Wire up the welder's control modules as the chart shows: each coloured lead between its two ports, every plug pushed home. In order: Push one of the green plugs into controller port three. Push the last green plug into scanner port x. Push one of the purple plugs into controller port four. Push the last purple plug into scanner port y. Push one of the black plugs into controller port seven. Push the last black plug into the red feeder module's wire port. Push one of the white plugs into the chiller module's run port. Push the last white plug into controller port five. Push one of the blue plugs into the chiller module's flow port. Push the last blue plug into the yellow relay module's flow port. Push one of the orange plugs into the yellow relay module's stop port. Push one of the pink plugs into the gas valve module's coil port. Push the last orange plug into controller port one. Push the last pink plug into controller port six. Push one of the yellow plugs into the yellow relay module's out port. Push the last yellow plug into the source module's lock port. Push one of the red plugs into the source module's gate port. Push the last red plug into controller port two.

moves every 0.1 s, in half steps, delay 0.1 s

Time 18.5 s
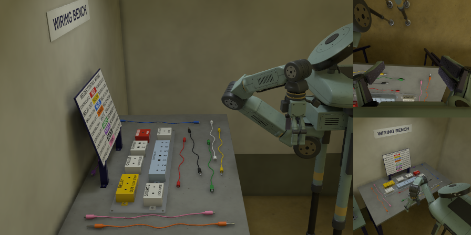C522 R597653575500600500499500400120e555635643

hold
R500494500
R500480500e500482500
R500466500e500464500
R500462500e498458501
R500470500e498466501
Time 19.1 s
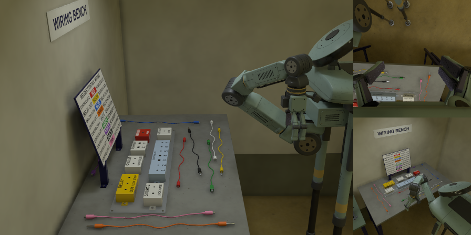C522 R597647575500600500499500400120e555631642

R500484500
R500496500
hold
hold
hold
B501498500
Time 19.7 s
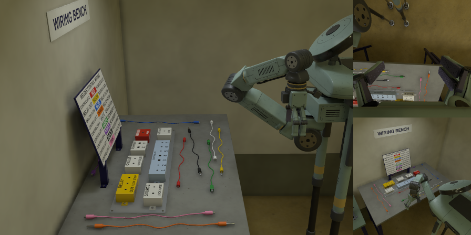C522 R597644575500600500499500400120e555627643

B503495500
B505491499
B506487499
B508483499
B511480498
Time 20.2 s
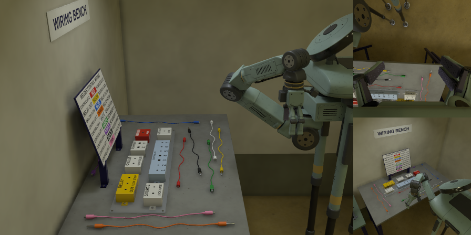C522 R595645579500600500499500400120e553627647

B513476498
B514473498
B516469498
B517467497
B519464497
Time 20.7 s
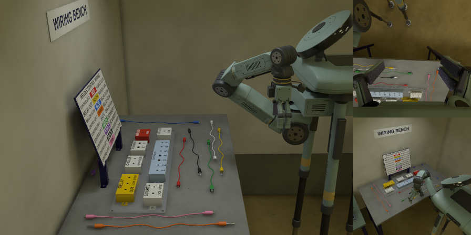C522 R587644593500600500498500400120e546627661

B520462497
B521460497
B521459497
B522458497
B522457497
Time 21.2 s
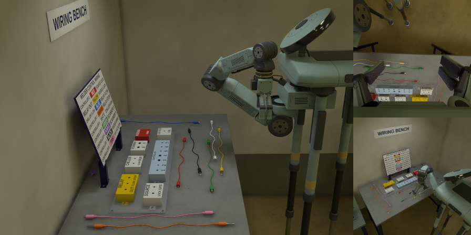C522 R575644619500600500497500400120e534627690

B522457497
B523457497
B523456496
B522458496
B521459497
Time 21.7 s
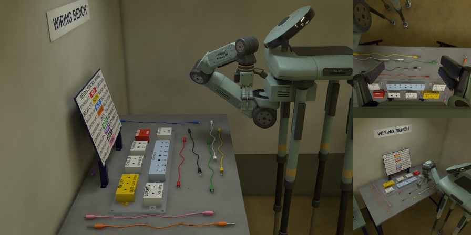C522 R563644642500600500496500400120e524627710

B521460497
B519462497
B518465497
B517468498
B516470498
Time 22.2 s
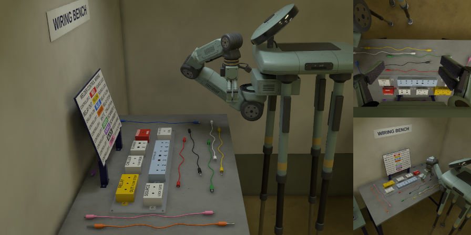C522 R552644667500600500495500400120e513627738

B514472498
B513475498
B511480498
B509483499
B507487499
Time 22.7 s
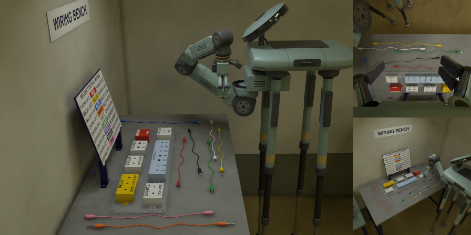C522 R545644681500600500494500400120e507627752

B505491499
B503495499
hold
hold
R496514505501512504487
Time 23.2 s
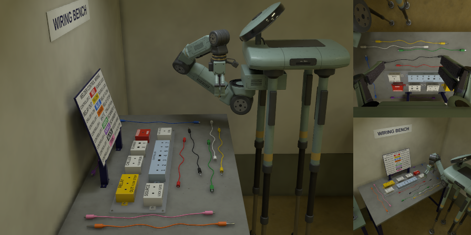C522 R543644685500600500494500400120e505627755

R492532512502528509474
R489546518503540511500
R488554521504548514466
R485560523506552516500
R485562523506554516468e511496522
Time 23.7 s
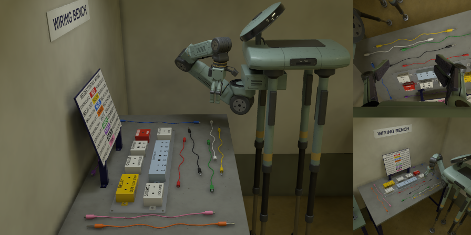C522 R540656689491599505461501408094e511624765

R485562525508556515500e491512502
R485564525511556513474e489512495
R487562525511556511500e488512490
R489560526514554510479e486512490
R487562525514554510500e485516487
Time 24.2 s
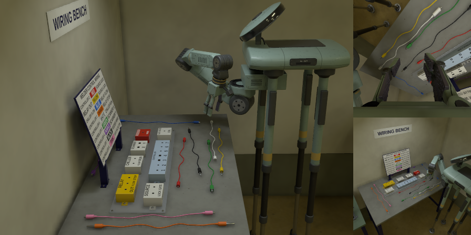C522 R537672695484597520423500437055e509626765

R487562523514556508477e483522487
R489562526517556507500e475532487
R489562524517554505500e483522493
R490568522516550502500e488520499
R490572520512542501500e475544499
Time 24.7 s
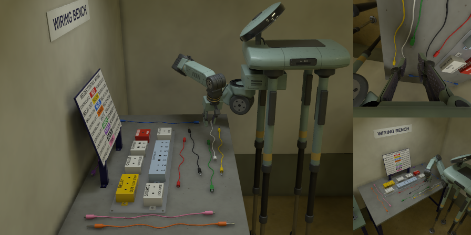C522 R533689702494591541401500484028e504632761

R495566511506524500500e474546497
R498550501502508501500e483528493
R501526498e493512496
hold
R500500500
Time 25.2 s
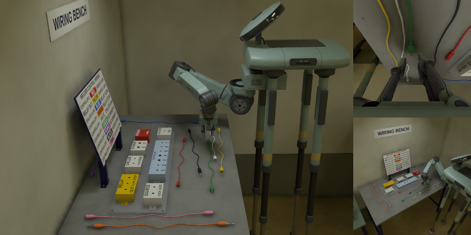C522 R532704705503588547400500505028e499640760

hold
hold
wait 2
R503520490494500500500
R503540482489500501500
R502542486492500500500
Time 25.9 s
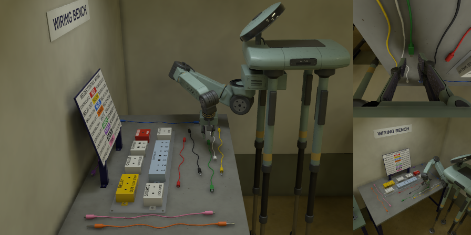C522 R533707704502590544400500505028e498642760

R502534494496500499472
R501520498
R501508498
R502502499498500499500
R502502501
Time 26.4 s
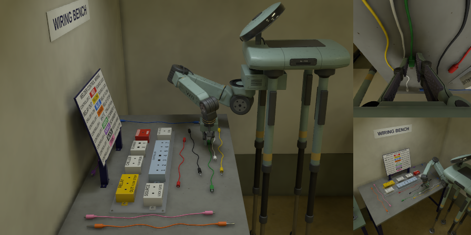C522 R532713702502591542400500505015e497644759

hold
hold
hold
R500472500492500500500
R497442495481500501500
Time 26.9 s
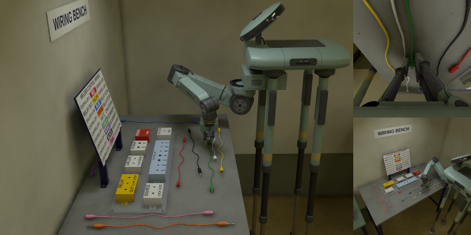C522 R533713702502591542400500505014e497645759

R486424475470502502500
R474422451462502502500
R463430431458500503500
R458440420456500502500
R453442410451500503500
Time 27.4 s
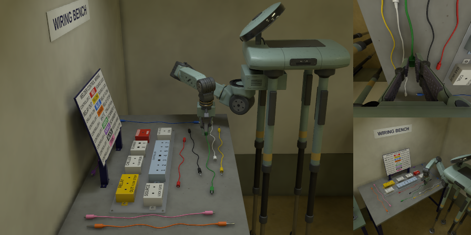C522 R528695692501599514400500506014e501643770

R449444407449500504500
R445448408447500504500
R441452413445500503500
R441464429449500504500e487564515
R448478450457502505500
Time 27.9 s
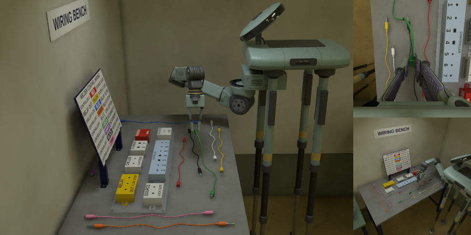C522 R513680668499594467400500505014e498653772

R456486463466502503500
R468490474477500502500
R483494487487500501500
hold
hold
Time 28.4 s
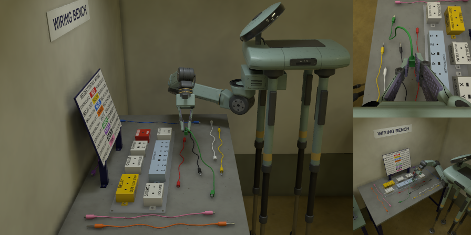C522 R503676659497582443400500506014e497665775

R500500500
hold
Re512470516
Re525440528
Re533430532
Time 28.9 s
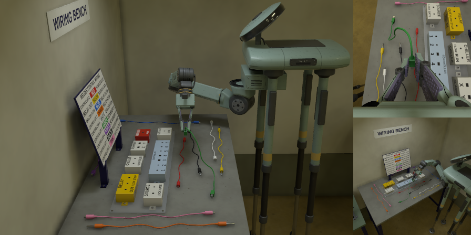C522 R503676659496582443400500506014e500658778

Re536428527
Re539428523
Re541432518
Re540434511
Re540438507
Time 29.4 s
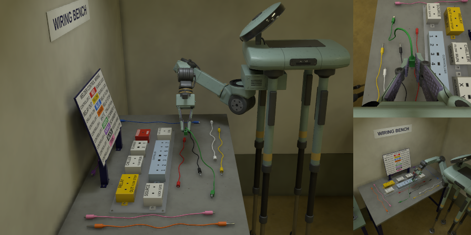C522 R503676659496582443400500506014e508642782

Re526462505
hold
hold
R483502493489500501500e483538510
R465506486479498502500e470574519
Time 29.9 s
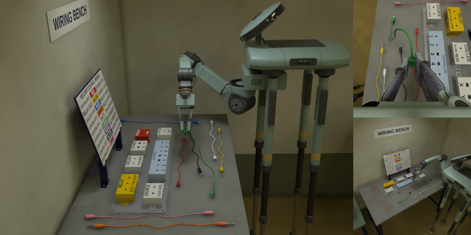C522 R503676658496581442400500506014e513633783

R449510483470498502500e474584526
R435514486464500502500e481590530
R415530493456502502500
R399548498449502502500
R408560487455500504500
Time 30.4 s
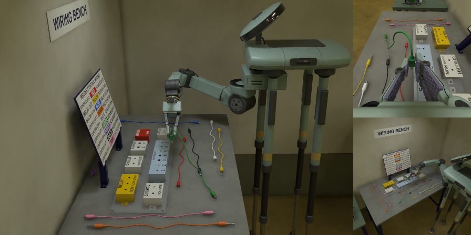C522 R481684655496553416400500505014e507668793

R435562471470500504500
R466558472483502501500
R488546482
R498526493
R501508498
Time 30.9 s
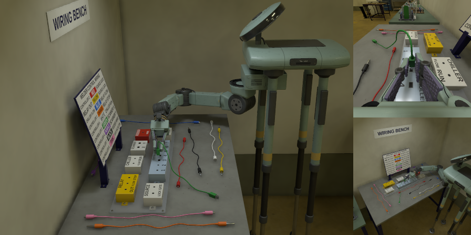C522 R472697650495540408400500506014e505687790

hold
hold
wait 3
R502504499
R502508499502500501500
R502510499
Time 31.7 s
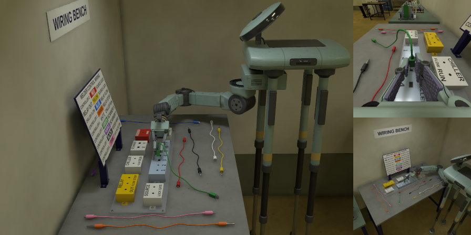C522 R473697650495540409400500506014e505686790

R502510499
R502510499
R500510500
R500512500
R500514500
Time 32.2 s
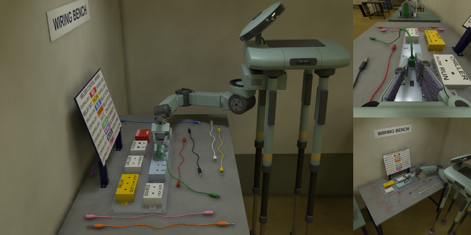C522 R473700649494541409400499506014e505687790

R500516500
R500516500
R500518500
R501522498
R501526498
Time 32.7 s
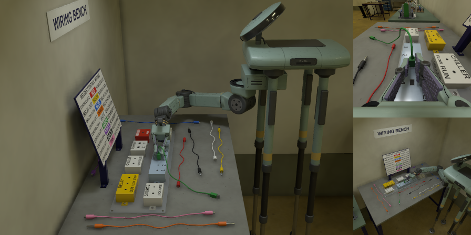C522 R473701649494539408400499506014e505689791

R501526498
R499528498
R499530498
R499532498
hold
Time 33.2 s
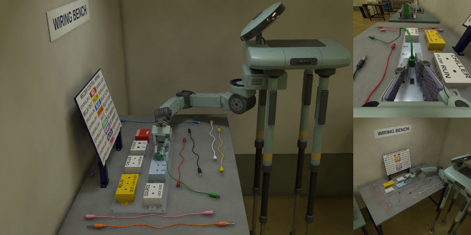C522 R473702650494538408400498506014e506691791

hold
R501516498505500497500
R502504501502500499514
R502500501
R502500501501500498500
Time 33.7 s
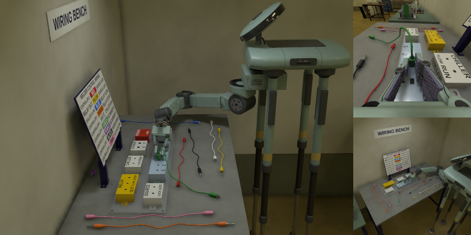C522 R473702650494538408400498506014e506691791

R500500500500500500500
hold
hold
R501498504
R501486525
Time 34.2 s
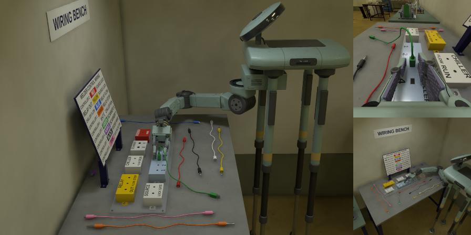C522 R474702650494538408400498506028e506690792

R504472545502502501500
R513464537511512499500
R523464513519522497500
R530480481524526494500e490358483
R532496461525530492500e471400446
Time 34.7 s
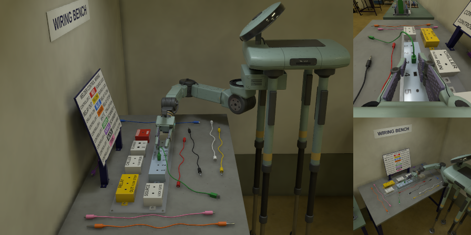C522 R478694655482550415402498520028e509667795

R533502451526534491500e460426420
R537502444529540487500
R540500439531544486500e457416363
R541500435532546482500e453454341
R543502435531546480500e460484333
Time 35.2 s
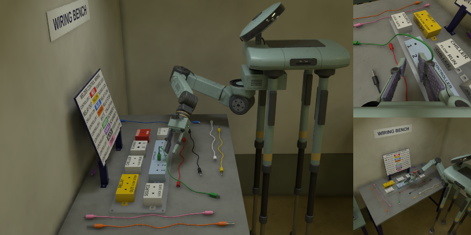C522 R487694641464571439414499550028e499650772

R546502434530546475500e475488329
R548502434528546473500e491498331
R547502436525546472500e508500346
R550504433523546469500
R550502433519544468500
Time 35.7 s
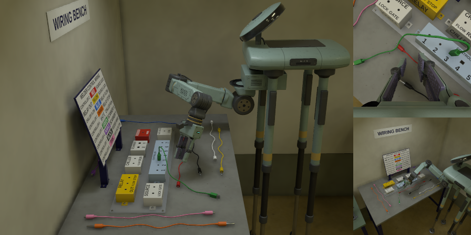C522 R501695621468593480447500585028e496647720

R550500433516544467500
R548500434514544466500
R548502433510546463500e543512406
R549502431506546464500
R546500432502544465500
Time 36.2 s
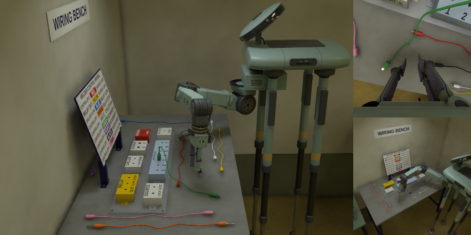C522 R515695603498600500488500599028e508650691

R546500434498544464500
R546504432496542463500
R543514437495538467500
R536526448493534473500
R518540472494520486500
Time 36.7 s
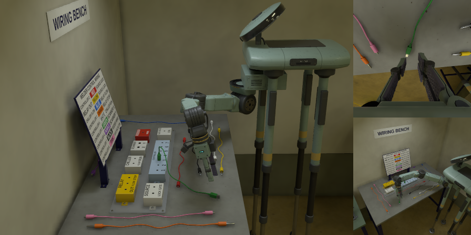C522 R526697587527596494523499597028e515656679

R505542491
R498524499498500499500
hold
hold
R500500500
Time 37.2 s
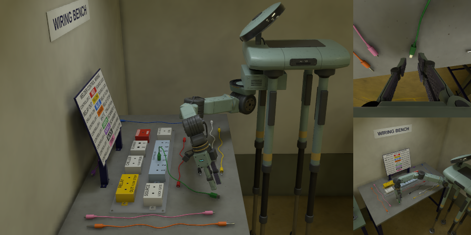C522 R527703584530595491528501596028e513661679

hold
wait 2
R495510503499512496500
R490518507498522491500
R485524508497528489500
R488526507495528488500
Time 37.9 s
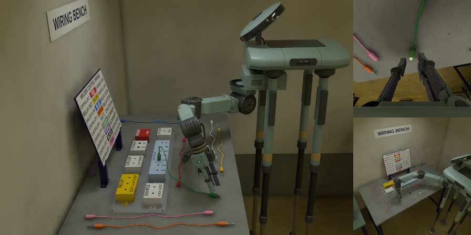C522 R526706585533593486539500592028e510663682

R492532506496520491500
R495536505497512495472
R498524501499506498500
R500508500
hold
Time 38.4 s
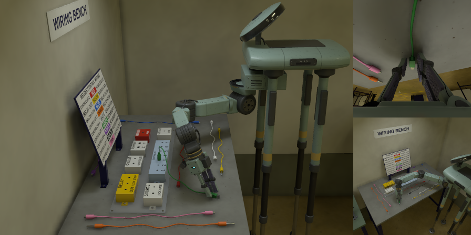C522 R524713586536591479551500586017e504669689

hold
hold
hold
hold
hold
